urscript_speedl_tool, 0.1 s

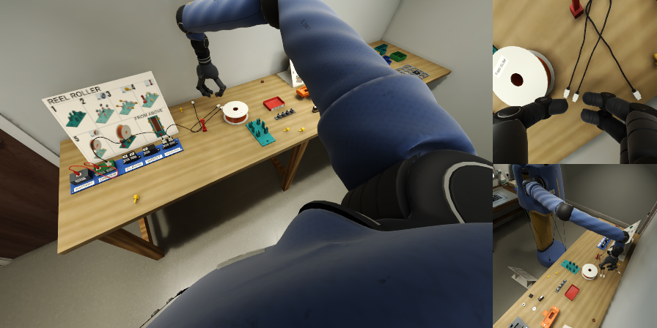R -180 615 890, 9 100 -1, -94 9 32, 21, tips 0 -22 159, 15 21 160, -15 21 160. Base. Camera 1557, 0 82 57, 100 0 0

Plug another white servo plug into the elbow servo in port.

speedl(in_tool([-0.001, 0.003, 0.067, 0.06, -0.02, 0.54]), a=5)
rq_move(221)
set_thumb([0.000, 0.000, 0.000])
set_index([0.000, 0.000, 0.000])
set_middle([0.000, 0.000, 0.000])
set_base([0.000, 0.000, 0.00])
